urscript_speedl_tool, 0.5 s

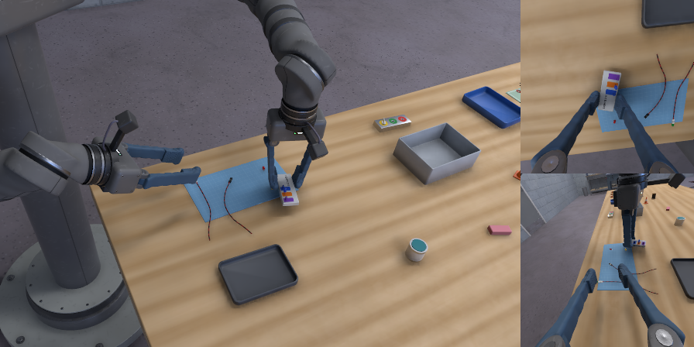R -91 591 612, 72 46 53, 60 0 -80, 44. L 107 646 648, 0 100 0, -99 0 -16, 31. Camera 683, 6 70 71, 100 -9 0

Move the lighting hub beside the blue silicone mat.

speedl(in_tool([0.000, 0.000, 0.000, 0.00, 0.00, 0.00]), a=5) # right
rq_move(164) # right
speedl(in_tool([-0.026, 0.028, -0.002, 0.01, -0.01, -0.73]), a=5) # left
rq_move(210) # left
